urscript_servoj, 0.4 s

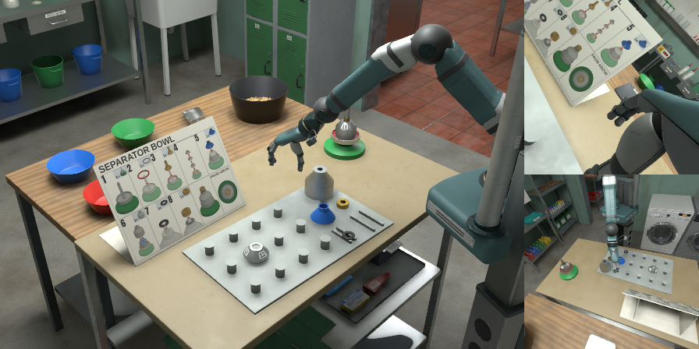R joints -39 40 98 4 0, 534 407 144, 0 0 -100, 77 64 0, 76, tips 15 1 124, 24 92 126, 6 92 126. Torso joints 755. Base. Camera -883 1121 1158, 76 -34 -55, -41 -91 0
servoj([-0.6857, 0.7026, 1.7178, 0.0711, -0.0030])
rq_move(53)
set_thumb([0.015, 0.001, 0.124])
set_index([0.024, 0.092, 0.126])
set_middle([0.006, 0.092, 0.126])
set_torso([0.755])
set_base([0.000, 0.000, 0.0000])

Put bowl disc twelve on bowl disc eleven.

servoj([-0.8445, 0.7530, 1.6850, 0.0496, -0.0015])
rq_move(52)
set_index([0.024, 0.093, 0.126])
set_base([0.000, 0.000, -0.0003])
